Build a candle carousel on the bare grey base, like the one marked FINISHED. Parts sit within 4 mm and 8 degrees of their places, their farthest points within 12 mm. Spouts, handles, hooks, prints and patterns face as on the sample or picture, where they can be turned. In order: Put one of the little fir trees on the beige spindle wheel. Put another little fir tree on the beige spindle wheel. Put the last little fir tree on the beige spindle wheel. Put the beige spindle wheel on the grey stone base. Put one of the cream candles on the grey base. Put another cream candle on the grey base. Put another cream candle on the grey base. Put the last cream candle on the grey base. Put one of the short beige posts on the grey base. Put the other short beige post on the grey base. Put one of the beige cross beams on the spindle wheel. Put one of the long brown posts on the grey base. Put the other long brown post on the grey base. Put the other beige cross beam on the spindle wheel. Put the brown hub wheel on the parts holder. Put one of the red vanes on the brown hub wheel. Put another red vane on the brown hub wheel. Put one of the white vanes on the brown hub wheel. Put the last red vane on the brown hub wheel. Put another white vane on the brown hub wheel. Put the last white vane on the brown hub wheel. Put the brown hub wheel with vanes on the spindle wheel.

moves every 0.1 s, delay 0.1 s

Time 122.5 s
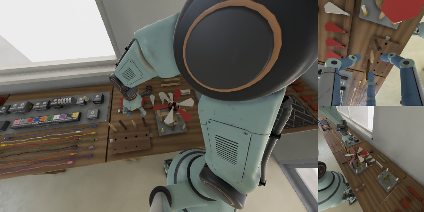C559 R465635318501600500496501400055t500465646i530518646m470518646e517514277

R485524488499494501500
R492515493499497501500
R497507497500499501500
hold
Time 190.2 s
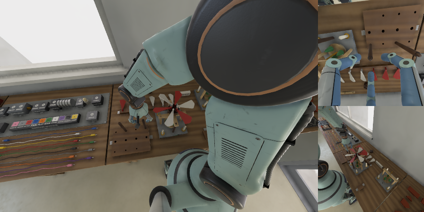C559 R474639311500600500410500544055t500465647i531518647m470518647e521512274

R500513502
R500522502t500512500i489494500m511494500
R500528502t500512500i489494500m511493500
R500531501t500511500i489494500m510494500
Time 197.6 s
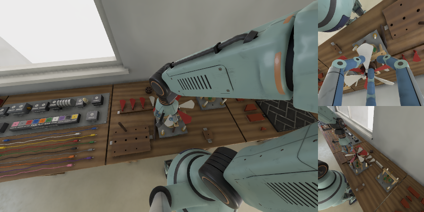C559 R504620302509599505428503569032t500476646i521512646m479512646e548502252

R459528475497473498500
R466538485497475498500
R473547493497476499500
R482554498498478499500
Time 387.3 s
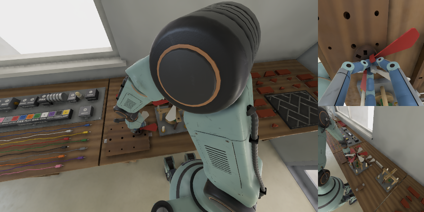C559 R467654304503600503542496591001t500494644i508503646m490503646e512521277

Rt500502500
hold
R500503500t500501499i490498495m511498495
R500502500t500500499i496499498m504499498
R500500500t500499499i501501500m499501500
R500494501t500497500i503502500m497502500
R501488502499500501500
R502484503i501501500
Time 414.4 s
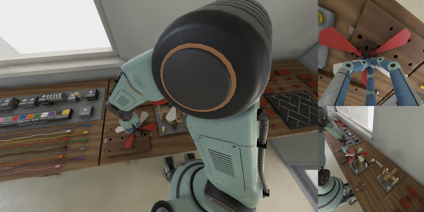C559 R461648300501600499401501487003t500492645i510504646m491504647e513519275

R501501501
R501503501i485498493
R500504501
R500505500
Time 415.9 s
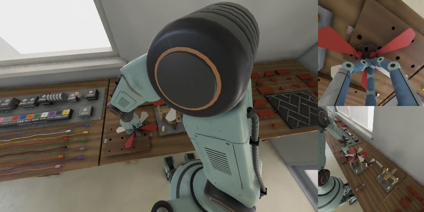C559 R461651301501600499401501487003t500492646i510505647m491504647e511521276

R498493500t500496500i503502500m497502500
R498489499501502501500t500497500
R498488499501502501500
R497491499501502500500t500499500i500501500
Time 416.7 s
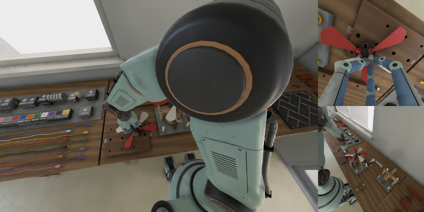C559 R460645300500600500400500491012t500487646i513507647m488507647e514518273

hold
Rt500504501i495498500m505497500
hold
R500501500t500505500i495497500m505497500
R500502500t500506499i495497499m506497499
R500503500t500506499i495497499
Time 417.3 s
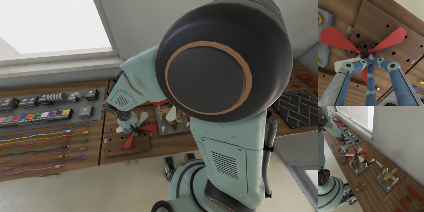C559 R460645300500600500400500491002t500491647i508505647m492504647e513518273

R500505500t500505498i494497497m506497497
R500508500m506496497
R500510500t500505498i494496497m506496497
R501513500
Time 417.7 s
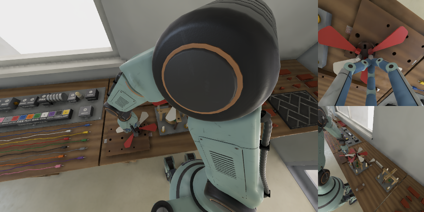C559 R459647300500600501400500491000t500493647i507504647m494504647e512519274

R501515499t500504498
R502514499t500506496i491495495m508494495
R502514499t500512494i484491490m515491491
R502514499499500499500t500516491i479488485m520488487
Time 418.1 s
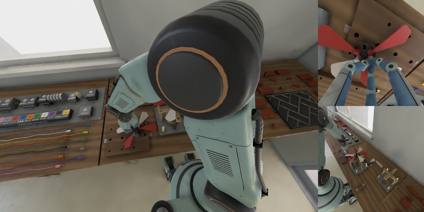C559 R459649301499600501400499491000t500493646i507504647m495504646e511520275

hold
hold
R501507499i480489486m518489488
R501502499t500508495i487493491m511493493
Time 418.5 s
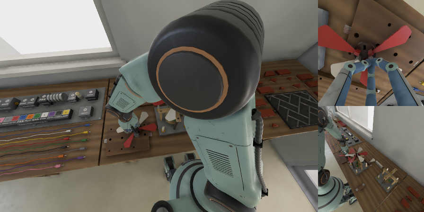C559 R459649301499600501400499491000t500494646i507503647m495503645e511520275

R501496500t500494499i502502497m496502499
R502491503499501500500t500485500i512508500m486508501
R506488512499503500500t500485501i513508501m486508501
R510489522499506500500t500489501
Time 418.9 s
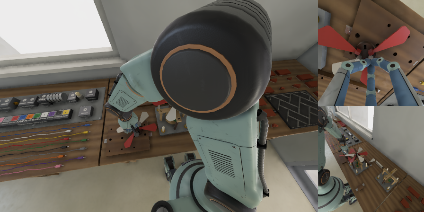C559 R460647301500600500400500492012t500484646i512507645m489507646e514518275

R514490535499510500500
R518489544498515499500i502501500
R520489549497520499500
R521491551497524498500
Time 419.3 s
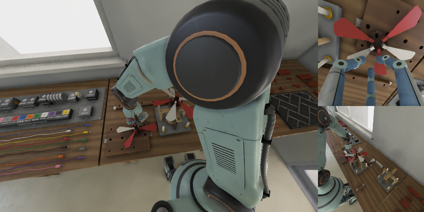C559 R466642315500600498400500506029t500477647i520511647m481511647e517519278

R521493551497526497500
R522496552497528497500
R524500550497529497500
R527504549497531497500
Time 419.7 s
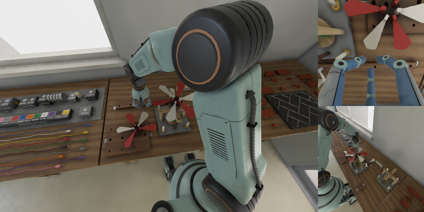C559 R477639339501600491413505548029t500477647i520511647m481511647e520526291

R532508544497531496500
R539511537497530495500
R545512527497528495500
R550511519497527495500
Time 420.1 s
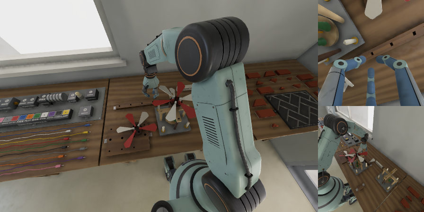C559 R490642355502599486439512579029t500477647i520511647m481511647e523532299

R553510511498524495500
R553510506498521495500
R549509503499516496500
R543508501499512497500
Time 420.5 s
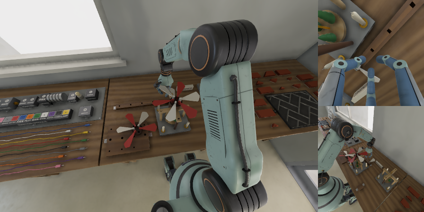C559 R515647361502598480476520595029t500477647i520511647m481511647e534534305

R530506500499507498500
R517505500500503499500
R507503500500501499500
hold
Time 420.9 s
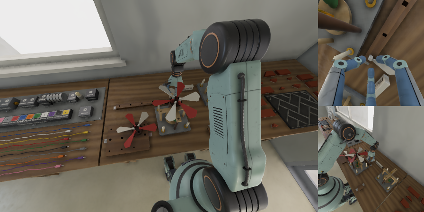C559 R526650361502598479486521597029t500477647i520511647m481511647e538534306

R500500500
hold
hold
R500503499
R501508498
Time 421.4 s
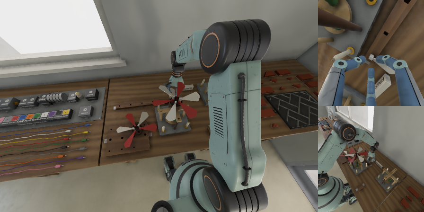C559 R527650361503598479486521597029t500477647i520511647m481511647e538534306

R501514497500501500500
R501517496
R501515497
R501510497
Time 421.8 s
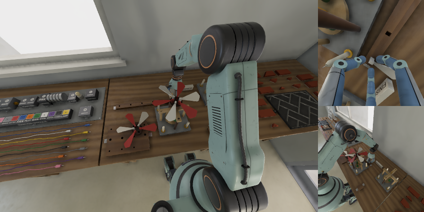C559 R527657360503598479487521597029t500477647i520511647m481511647e538537308

R500505499
hold
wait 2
Rt500505500i495497500m505497500
hold
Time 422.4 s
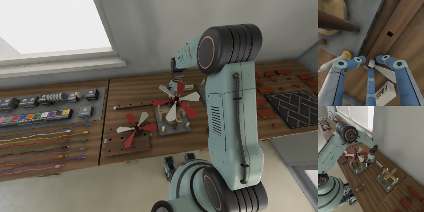C559 R527658359503598479487521597029t500477647i520511647m481511647e538537309

Rt500505500i495497500
Rt500505500i495497500m505497500
Rt500505500i495497500m505497500
Rt500505500i495497500m505497500
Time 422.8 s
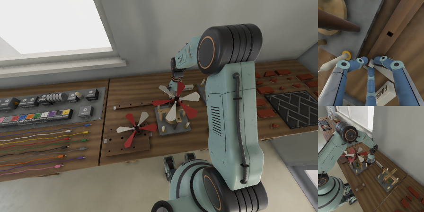C559 R527658359503598479487521597016t500484647i514508647m486508647e538537309

Rt500505500i495497500m505497500
Rt500505500m503498500
Rt500505500i499500499m501500499
Rt500502499i495498497m505498497
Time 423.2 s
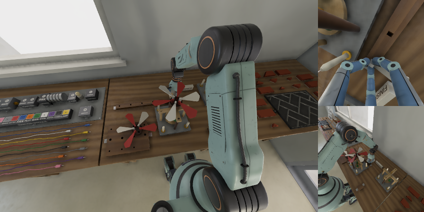C559 R527658359503598479487521597007t500489647i511506648m489506648e538537309

Rt500505497i490495495m510495495
Rt500507495i486493493m514493493
Rt500508495
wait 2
R500493500
R500487500i487495493m512495493
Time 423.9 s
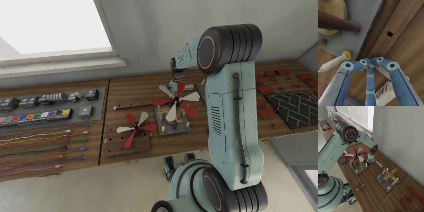C559 R527658359503598479487521597004t500490646i510503647m491504647e538537308

R500482500
R499482500
R491487502500497501500t500506497i487497493m513497493
R482494503501492502500
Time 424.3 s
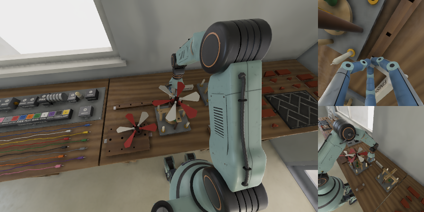C559 R526651360503598480486521597003t500491645i509503647m490503647e538533305

R468497505501483503500
R457497506501475505500
R453497505501470506500
R455497503502467507500
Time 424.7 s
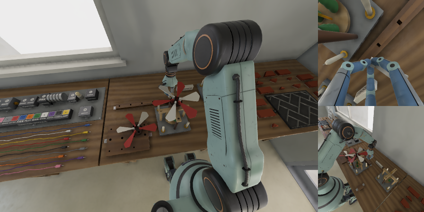C559 R514649362503598481463518591003t500492645i509504647m491504647e533535306

R459496500502465507500
R463496498502465507500
R465495496502465506500t500504498i486497493
R467495494502465506500
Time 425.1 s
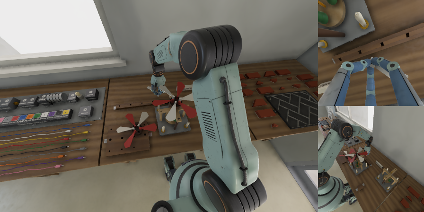C559 R494647362502599485418510556003t500492645i509504647m491504647e523537304

R470494492502465506500
R472493490502465505500
R473492487502465505500m514497493
R475492485502465505500
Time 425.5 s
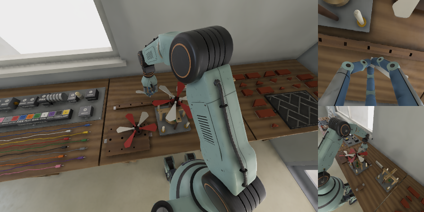C559 R481645358501599489400502506003t500492645i509504647m491504647e519535300

R478491482502465504500
R480491480502465503500
R482492478502465503500
R483492476502465504500
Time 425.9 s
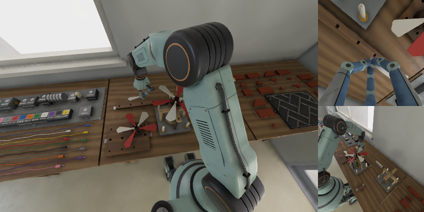C559 R471641350500600492411497455003t500492645i509504647m491504647e516531295

R486492474503465503500t500503499i485497493
R488493472503465503500
R491494470502465502500
R493495469502465502500i485497492
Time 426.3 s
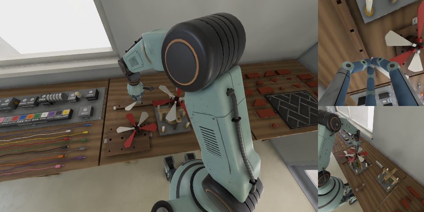C559 R466638340499600496441496420003t500492645i509504647m491504647e516526289

R495497467503465502500
R497499465503465501500m514498493
R499500463503465500500
R502502460502465500500i485498492
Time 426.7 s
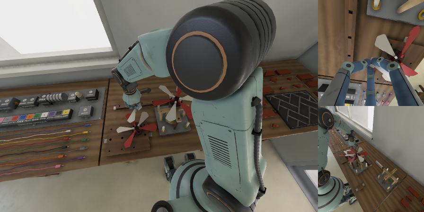C559 R463636326498600499490499400003t500492646i509504647m491504647e517520281

R504504456502465500500
R506506454503467500500
R508508458502475500500t500502499m515497493
R508509467501483500500
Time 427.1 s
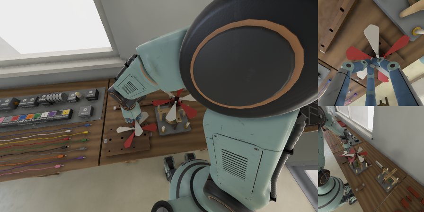C559 R465638305498600503545504411003t500492645i509505647m491505647e521514270

R505508481500491500500
R501506492500496500500
R500504497
Rm515498492
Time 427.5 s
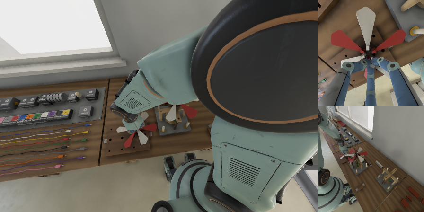C559 R467641298497600504556505417003t500492645i509505647m491505647e521513269

hold
hold
R501506501
R501511500501500502500
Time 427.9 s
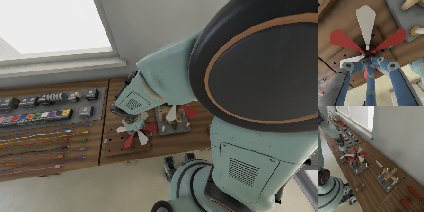C559 R467642297497600504556505417003t500492645i509505647m491505647e521514270

R501513500
R502512499501500502500
R501507500
hold
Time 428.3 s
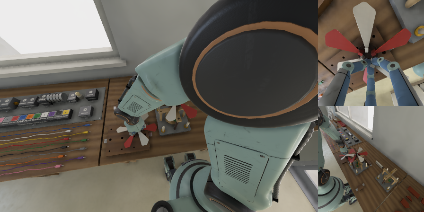C559 R467647297495600505556507418003t500492645i509505647m491505647e519515271

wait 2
R501501500
hold
R501503501
R500504500
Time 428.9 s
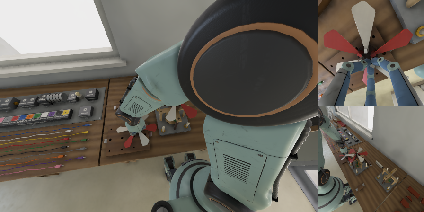C559 R467648297494600505556507417003t500492645i509505647m491505647e519515271

R500505500
R500505500
R500505500
R500505500
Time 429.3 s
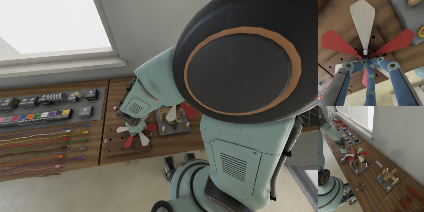C559 R468649298494600505556507417003t500492645i509504647m491505646e518516272

hold
hold
hold
R500501500t500501500i492499497m508499497
R500500500t500500499i499500500m501500500
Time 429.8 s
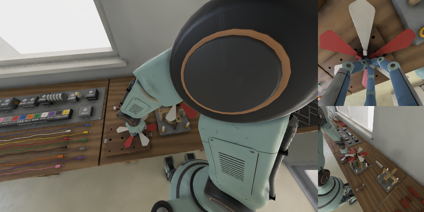C559 R467650298494600505556507417003t500492646i509504646m491505646e517516272

R500497500t500498500i502501500m498501500
R501493499499499498500t500497500i503502500m498502500
R501491498498499497500t500497500
R502490497497498497500
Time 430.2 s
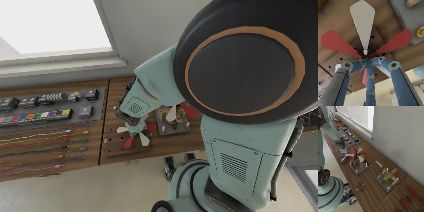C559 R468648297497600504557505418009t500489646i512506647m488506647e518515271

R502492497497498497500
R501494498498499498500t500498501
R500497499499499499500
Rt500498501i500501500
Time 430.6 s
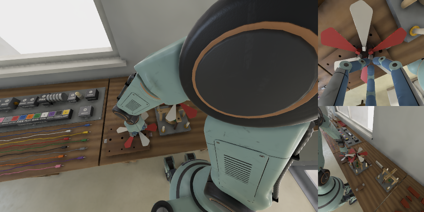C559 R469645296500600501559501419011t500487646i513506647m488507647e519514271

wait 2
Rt500505500i495497500m505498500
R500501500
R500502500t500505500m505498500
R501504500t500505500i495497500m505497500
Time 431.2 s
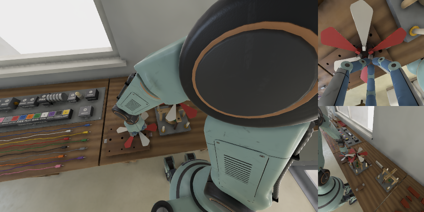C559 R468645296500600500559501419004t500490646i509505647m492505647e519515271

R501506500t500505500i495497500m504497500
R500507500t500501499i497498498m503498498
R500510500t500508496i490494494m510494494
R500513500t500514492i482490488m517489488
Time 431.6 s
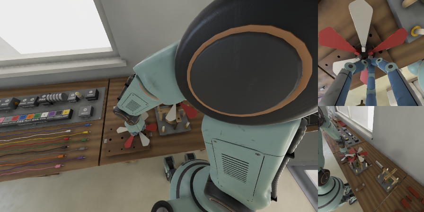C559 R468647296499600501559501419000t500492647i507504648m493504647e517516272

R500514500t500517491i478488485m521487485
R500513500
R500513500500500499500
hold
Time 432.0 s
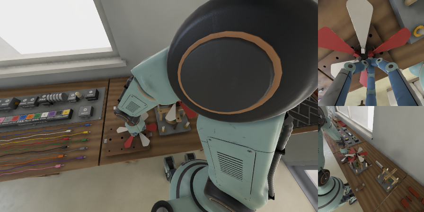C559 R468649296499600501559501419000t500493646i507503647m494504647e516517273

hold
R500508500t500515491i480489486m520488486
R500502500500501500500t500501497i493496494m507496494
R500492500500505500500t500473502i520512501m480511501
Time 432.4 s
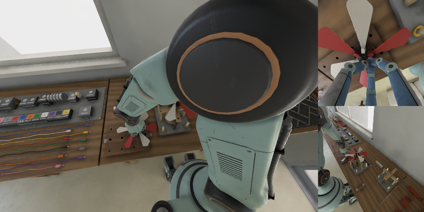C559 R468649296500600501559501419000t500494646i507503647m494504647e516516273

R500482501500511500500t500455501i533519501m467519501
R498479503499520500500i538523501m461522501
R496485505499526500500t500475498i527516499m472516499
R493492508500526500500m485509499
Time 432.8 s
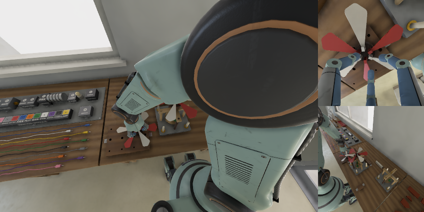C559 R468642297500600500539500408073t500452648i537521648m463521648e520514270

R493499509500522500500
R495503508500515500500t500499500
R497505505500509500500
R499503502500504500500
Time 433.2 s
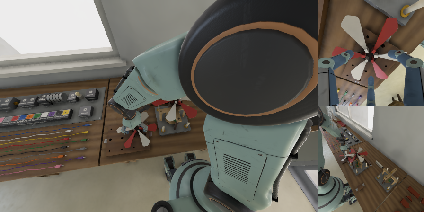C559 R466642300500600500513500401091t500446646i546527646m454527647e519515271

R500501500
hold
hold
R499505500
R499510500
